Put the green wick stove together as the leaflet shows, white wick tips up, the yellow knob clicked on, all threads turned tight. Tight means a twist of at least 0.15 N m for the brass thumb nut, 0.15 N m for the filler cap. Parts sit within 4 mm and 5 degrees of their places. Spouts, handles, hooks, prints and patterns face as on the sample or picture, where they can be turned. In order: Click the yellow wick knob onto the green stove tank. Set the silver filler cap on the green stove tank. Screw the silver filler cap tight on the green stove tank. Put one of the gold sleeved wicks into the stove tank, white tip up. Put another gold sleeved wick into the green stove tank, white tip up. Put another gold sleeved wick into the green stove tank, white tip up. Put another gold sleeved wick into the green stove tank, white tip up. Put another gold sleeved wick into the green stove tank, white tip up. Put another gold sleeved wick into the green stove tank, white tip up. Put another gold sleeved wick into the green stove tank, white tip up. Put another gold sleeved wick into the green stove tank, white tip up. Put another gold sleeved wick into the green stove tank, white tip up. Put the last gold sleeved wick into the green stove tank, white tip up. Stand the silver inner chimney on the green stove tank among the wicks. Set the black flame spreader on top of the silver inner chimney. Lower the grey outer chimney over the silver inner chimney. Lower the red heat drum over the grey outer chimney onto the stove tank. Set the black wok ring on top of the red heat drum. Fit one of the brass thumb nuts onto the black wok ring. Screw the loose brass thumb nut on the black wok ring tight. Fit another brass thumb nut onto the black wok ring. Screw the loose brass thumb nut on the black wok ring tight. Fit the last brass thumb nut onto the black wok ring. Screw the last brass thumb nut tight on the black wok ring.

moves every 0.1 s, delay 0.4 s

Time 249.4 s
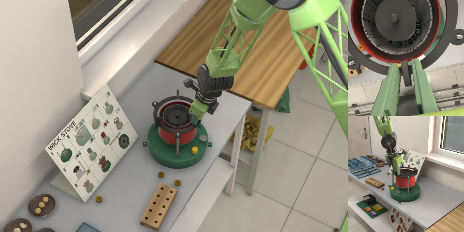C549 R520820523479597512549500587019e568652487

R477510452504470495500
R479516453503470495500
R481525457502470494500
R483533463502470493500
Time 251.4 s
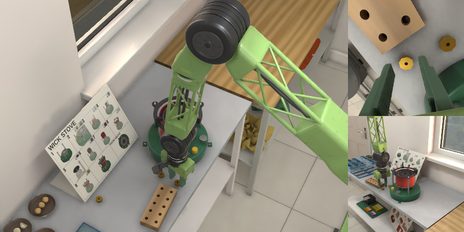C549 R506860487500600500427501568038e528684477

hold
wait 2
R499505500
R499510500
R500512500
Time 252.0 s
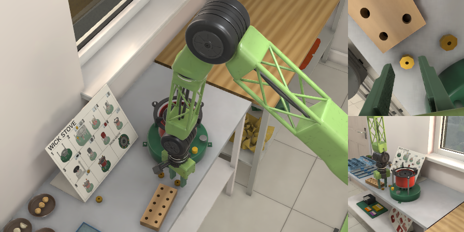C549 R506860487500600500427501568038e528684477

R501510500
R500506500
hold
hold
R500500500500501500472
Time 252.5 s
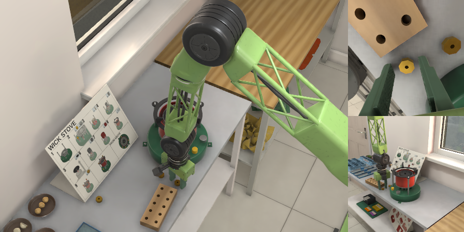C549 R506864487501600500427501568038e526687478

hold
hold
hold
hold
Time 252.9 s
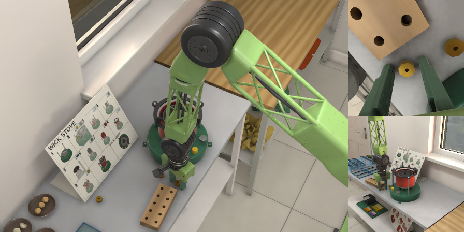C549 R506865487500600500427501568038e525688479

hold
hold
hold
R500491500500497500500
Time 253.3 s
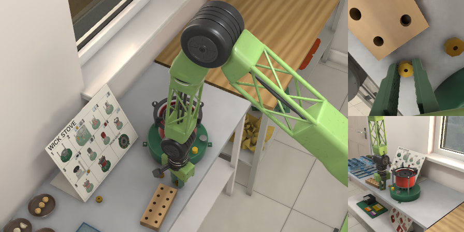C549 R506865487500600500427501569021e525688479

R500480500500495500500
R500465500500491500500
R500456500500487500500
R500449501500484500500
R501448502500483500500
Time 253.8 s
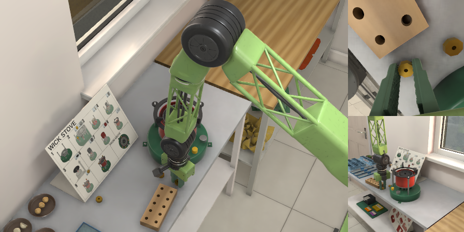C549 R506861487500600500425500566020e527685478

R502450506500483500500
R504453511500483500500
R506458519500482500500
R509463526500482500500
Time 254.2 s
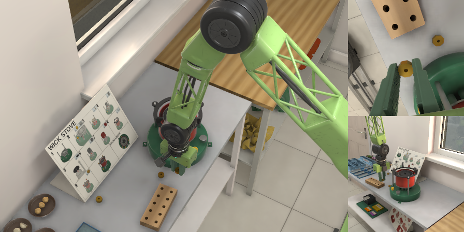C549 R506844488500600500414500551020e536673474

R512469532500482500500
R514474538500482500500
R515479543500483500500
R517483546500484500500
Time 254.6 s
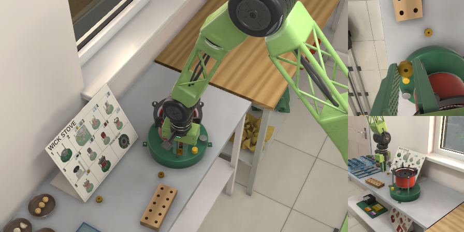C549 R508825494500600500404500526020e550658471

R517485547500483500500
R517486547501483499500
R516488547501483500500
R516492545500483500500
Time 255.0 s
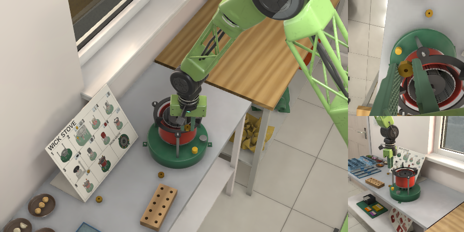C549 R514814510500600500400500501020e562651477

R515499540500483500500
R512508533501483500500
R508514521501486500500
R504515510500490500500
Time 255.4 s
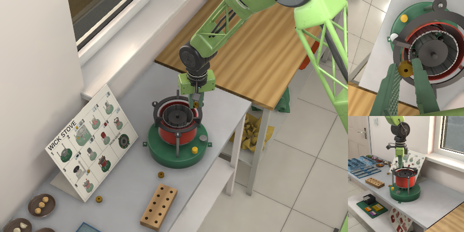C549 R521808530500600500403500476020e571650486

R501511503500495500500
hold
hold
hold
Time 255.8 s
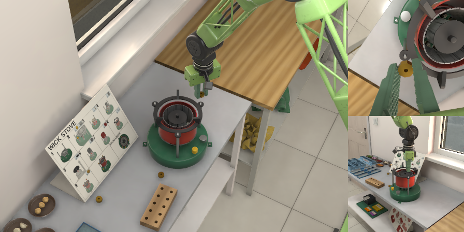C549 R526812542500600500411500455020e574654495

hold
R500505500
R500511500
R500514501
R500512500
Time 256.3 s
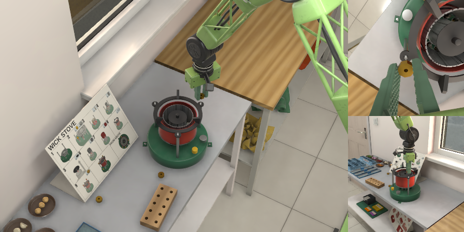C549 R526814543500600500412500452020e573655497

R500509500
R500506500
R500504500
R500504500
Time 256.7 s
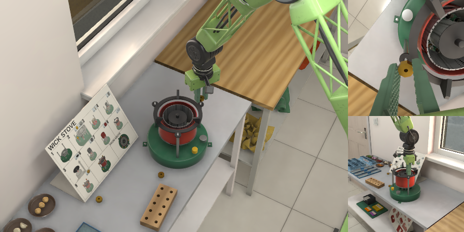C549 R526817543500600500412500453020e571657499

hold
hold
hold
hold
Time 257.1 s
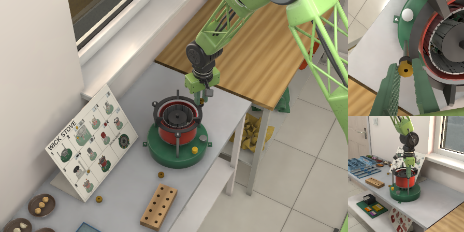C549 R526821543500600500412500453020e569659500

R500500500500517500500
R500500500500534500500
R500500500500542500500
R500500500500542500500
R500500500500542500500
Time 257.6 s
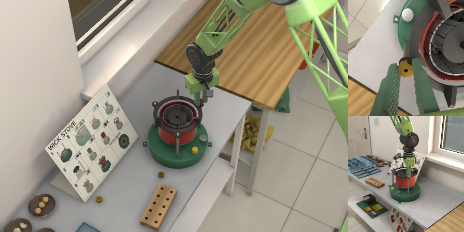C549 R526821543500600500412500453020e569660500

R500500500500542500500
R500500500500542500500
R500500500500542499500
R500500500500542499500
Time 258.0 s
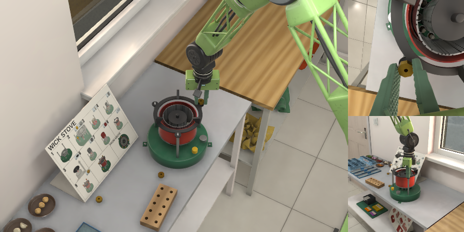C549 R526821543500600500400500506020e569660500

R500500500500542500500
R500500500500542500500
R500500500500542500500
R500500500500542500500
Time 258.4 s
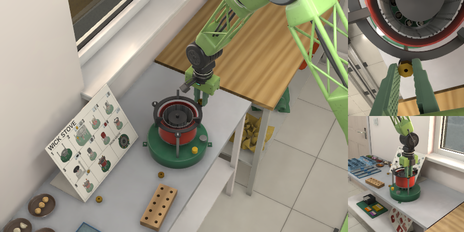C549 R526821543500600500422500563020e569660500

R500500500500542500500
R500500500500542500500
R500500500500542500500
R500500500500542500500
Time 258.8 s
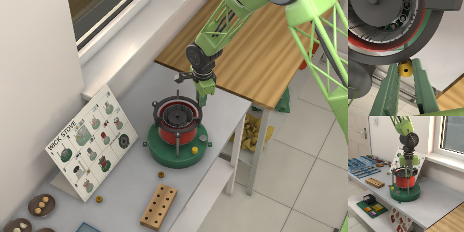C549 R526821543500600500473500596020e569660500

R500500500500542500500
R500500500500542500500
R500500500500542500500
R500500500500542500500
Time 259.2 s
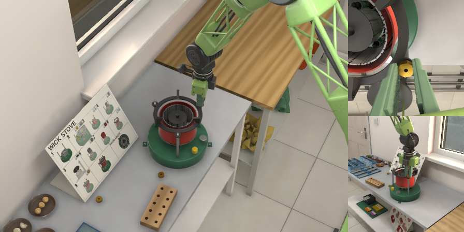C549 R526821543500600500534500594020e569660500

R500500500500542500500
R500500500500542500500
R500500500500542500500
R500500500500542500500
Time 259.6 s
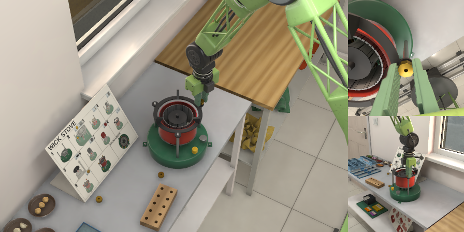C549 R526821543500600500583500556020e569660500

R500500500500542500500
R500500500500542500500
R500500500500542500500
R500500500500542500500
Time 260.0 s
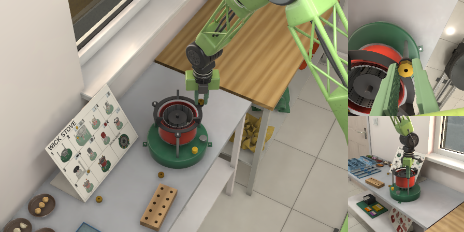C549 R526821543500600500600500498020e569660500

R500500500500542500500
R500500500500542500500
R500500500500542500500
R500500500500542500500
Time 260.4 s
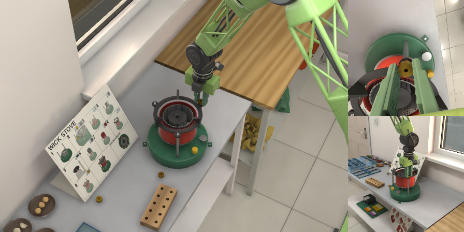C549 R526821543500600500580500440020e569660500

R500500500500542500500
R500500500500542500500
R500500500500532500500
R500500500500520500510
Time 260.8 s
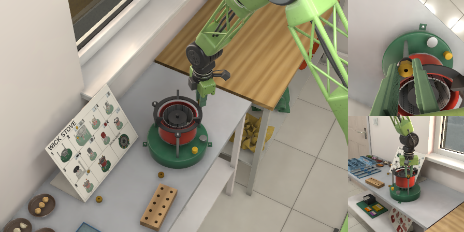C549 R526821543500600500530500405020e569660500

R500500500500510500509
hold
hold
hold
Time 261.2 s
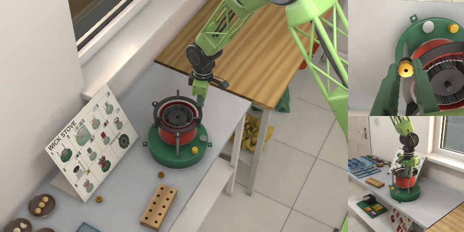C549 R526821543500600500471500404020e569660501

hold
R500500500500499500500
R500500500500486500500
R500500500500470500500
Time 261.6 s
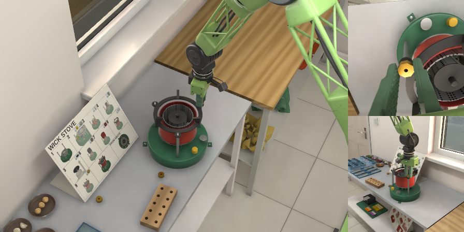C549 R526821543500600500466500406028e569660501

R500500500500461500500
R500500500500458500500
R500500500500458500500
R500500500500458500500
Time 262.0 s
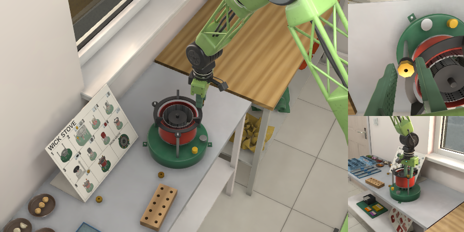C549 R526821543500600500473500404029e569660501

R500500500500458500500
R500500500500458500500
R500500500500458500500
R500500500500458500500
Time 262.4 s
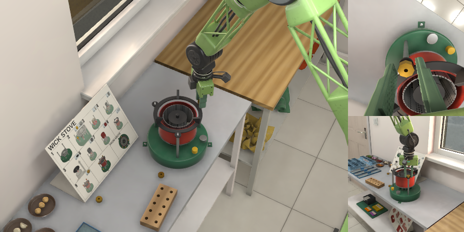C549 R526821543500600500532500405029e569660500

R500500500500458500500
R500500500500459500500
R500500500500459500500
R500500500500458500500
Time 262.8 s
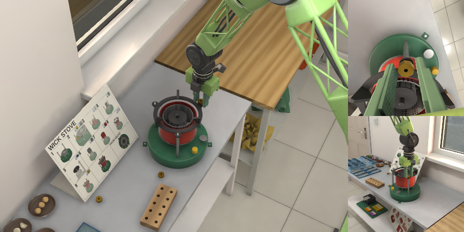C549 R526821543500600500586500448029e569660500

R500500500500458500500
R500500500500458500500
R500500500500458500500
R500500500500458500500
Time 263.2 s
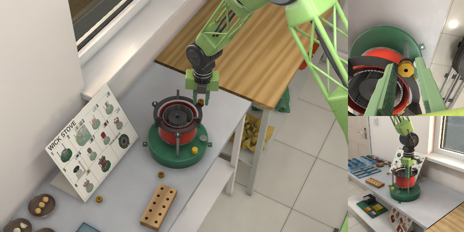C549 R526821543500600500600500499029e569660500

R500500500500458500500
R500500500500458500500
R500500500500458500500
R500500500500459500500
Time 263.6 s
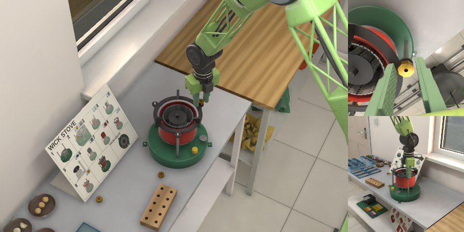C549 R526821543500600500582500558029e569660500

R500500500500459500500
R500500500500458500500
R500500500500458500500
R500500500500458500500
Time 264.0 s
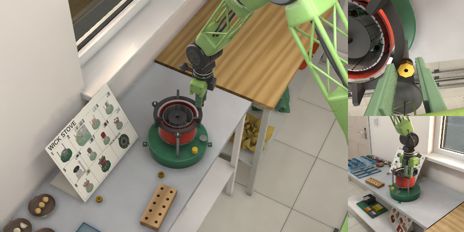C549 R526821543500600500533500594029e569660501

R500500500500458500500
R500500500500458500500
R500500500500458500500
R500500500500458500500
